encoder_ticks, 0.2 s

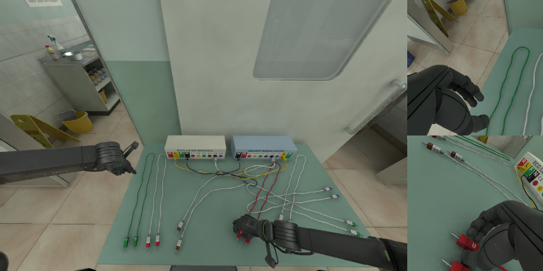R joints 20 67 -84 125 -165 24 -145, 241 -151 15, -12 11 -99, 63 78 1, 19, tips 12 23 104, 20 55 105, 5 55 105, -8 34 55, -18 32 50. L joints 104 68 -130 124 -126 70 -50, 433 310 173, 1 -30 -95, -48 -84 26, 19, tips 12 -23 104, 20 -55 105, 5 -55 106, -8 -34 55, -18 -33 50. Torso joints 802. Base. Camera 134 1 694, 70 0 -71, 1 -100 0
2274,2814,1095,3466,170,2325,401,19,12,23,104,20,55,105,5,55,105,-8,34,55,-18,32,50,3230,2826,565,3456,610,2843,1481,19,12,-23,104,20,-55,105,5,-55,106,-8,-34,55,-18,-33,50,802,0,0,2048

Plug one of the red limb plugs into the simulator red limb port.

2270,2813,1099,3464,168,2325,401,18,13,25,104,20,54,105,5,54,105,-8,34,55,-18,32,50,3230,2826,565,3457,609,2843,1481,19,12,-24,104,20,-55,105,5,-55,106,-8,-34,55,-18,-33,50,802,0,0,2048
